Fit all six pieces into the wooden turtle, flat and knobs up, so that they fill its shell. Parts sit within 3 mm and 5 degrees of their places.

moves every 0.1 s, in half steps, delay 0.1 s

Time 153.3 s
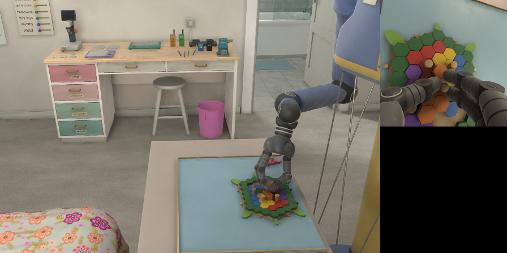C526 R564693532472586457405470503003t500485676i515507676m485513678e664651654

R502508499
R502510499
R502510499
R502508499
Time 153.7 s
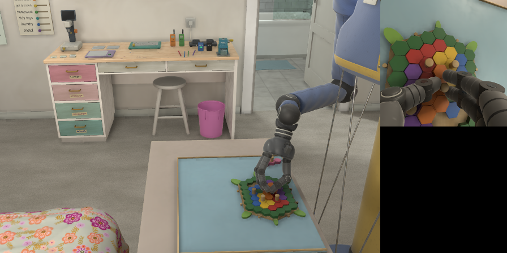C526 R564696532472586457405470503002t500485676i515507676m485513678e665650655

R502504499
hold
R502502499
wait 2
R501502496500504500500t500501500m500496499
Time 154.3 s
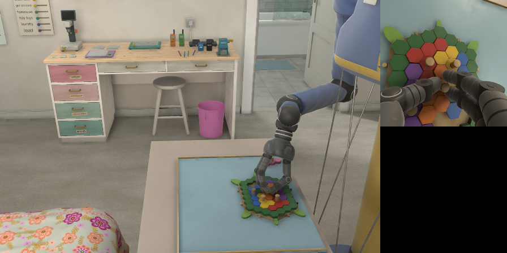C526 R564696532472586457405470503002t500486675i515507676m485513678e665650656

R501500496500508500500t500499500m500499500
R501500496500510500500t500498500i500502500m500501500
R501498496499508502500t500496500i500503500m500503499
R502494499499506502500t500495500i500505500m500504499
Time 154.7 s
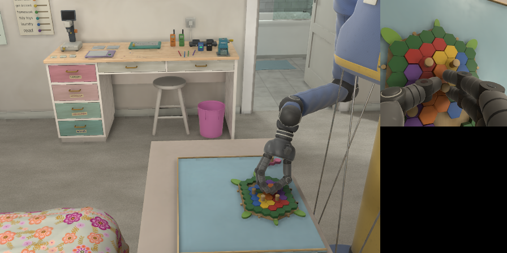C526 R564696532470586458405471508004t500486675i515508676m485515679e666650656

R502492499t500491502i500510501m500507500
R502494499500502500500t500490502i500510501m500506500
Rt500490502i500508502
Rt500491502i500505501m500501500
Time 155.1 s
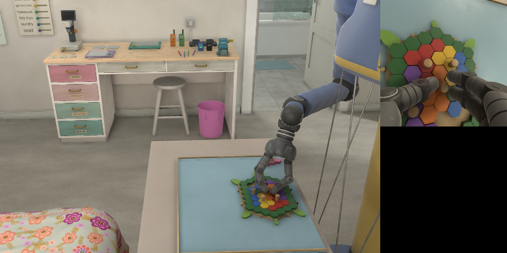C526 R564695532469586459405470510020t500478675i515519677m485522678e667649657

Rt500491502
R501498496
R502490499t500492502
R502480499500498500500
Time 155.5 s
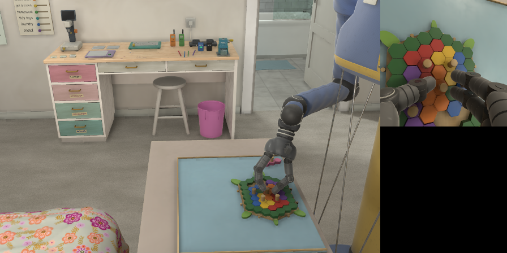C526 R564694532469586459405470510028t500472677i515521678m485522678e667650656

R503468505500492500500t500499501e492504491
R502462513500486500500t500506500e463506504
R503468524500478500500t500507499e424502532
R508482536500468500500t500506499e393494558
